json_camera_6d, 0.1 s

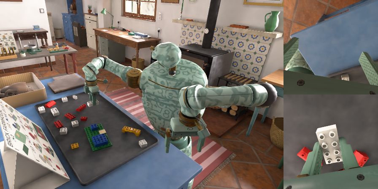R -303 46 1165, -5 88 47, 57 41 -71, 30. L 151 196 683, -5 89 45, -100 0 -10, 110. Base. Camera 664, 4 -89 -46
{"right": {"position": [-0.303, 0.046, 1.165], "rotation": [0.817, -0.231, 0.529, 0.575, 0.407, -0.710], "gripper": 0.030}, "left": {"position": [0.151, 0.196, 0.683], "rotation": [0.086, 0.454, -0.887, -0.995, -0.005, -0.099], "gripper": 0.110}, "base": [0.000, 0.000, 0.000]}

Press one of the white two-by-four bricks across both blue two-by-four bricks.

{"right": {"position": [-0.290, 0.075, 1.107], "rotation": [0.831, -0.217, 0.512, 0.554, 0.407, -0.726], "gripper": 0.021}, "left": {"position": [0.152, 0.196, 0.683], "rotation": [0.086, 0.455, -0.886, -0.995, -0.005, -0.100], "gripper": 0.110}, "base": [0.000, 0.000, 0.000]}
